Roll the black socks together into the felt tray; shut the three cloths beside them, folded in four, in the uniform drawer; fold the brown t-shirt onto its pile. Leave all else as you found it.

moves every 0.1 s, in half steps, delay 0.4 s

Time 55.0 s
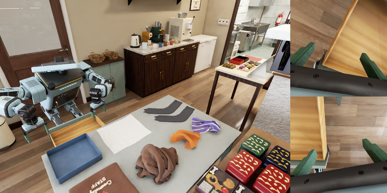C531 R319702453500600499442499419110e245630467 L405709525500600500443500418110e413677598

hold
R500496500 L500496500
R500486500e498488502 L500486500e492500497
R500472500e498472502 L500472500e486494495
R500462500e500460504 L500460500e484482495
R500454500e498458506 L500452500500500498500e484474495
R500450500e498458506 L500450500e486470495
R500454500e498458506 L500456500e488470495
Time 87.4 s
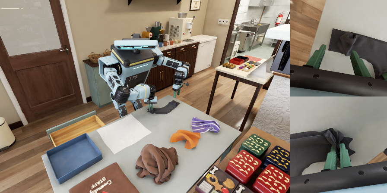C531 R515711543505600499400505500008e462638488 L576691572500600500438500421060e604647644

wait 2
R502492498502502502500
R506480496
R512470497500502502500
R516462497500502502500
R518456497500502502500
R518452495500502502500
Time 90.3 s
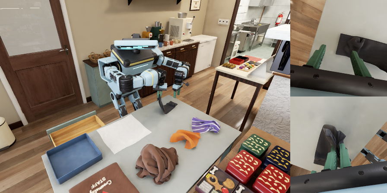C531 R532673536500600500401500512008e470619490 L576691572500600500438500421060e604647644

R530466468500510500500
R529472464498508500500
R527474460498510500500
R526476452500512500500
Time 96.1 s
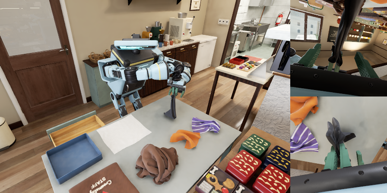C531 R556650507500600500408500539008e480607499 L559654514461505408592501461082e604646638

R512498527
R508498523e509492511
R507500519e505494508
R505500512e506496506
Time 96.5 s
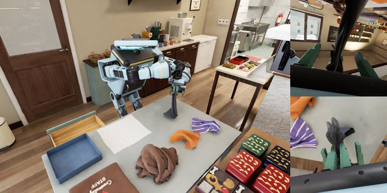C531 R559650513500600500408500539008e483607501 L559654514461505408592501461082e604646638

hold
hold
L500498500500500500480
hold
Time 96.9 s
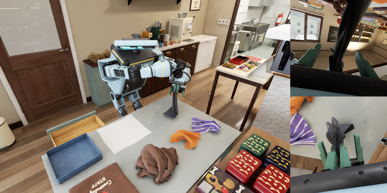C531 R561649518500600500408500539008e485606504 L559654514461505408592500461082e604646638

hold
hold
L500500500500500500479
hold
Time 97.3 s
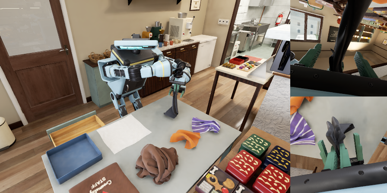C531 R561649518500600500408500539008e485606504 L559654514461505408592501461073e604646638

hold
hold
L500500500500500500479
hold
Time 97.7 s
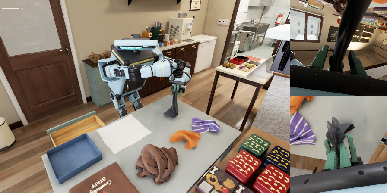C531 R561649518500600500408500539008e485606504 L559654514461505408592501461041e604646638

hold
hold
L500500500500500500480
hold
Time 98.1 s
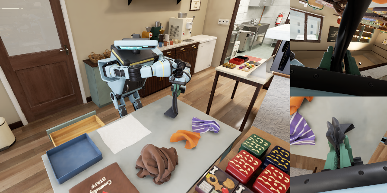C531 R561649518500600500408500539008e485606504 L559654514461505408592501461021e604646638

hold
hold
hold
hold
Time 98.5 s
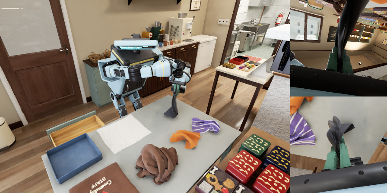C531 R560649518500600500408500539008e485606504 L559654514461505408592501461006e604646638

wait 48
R502500500500500500514
hold
hold
hold
R498500500500500500522
hold
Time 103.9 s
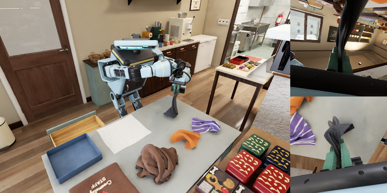C531 R561649518500600500408500539022e486606505 L559654514461505408592501461005e604646638

R500500500
hold
R500498500500500500511
R498490496
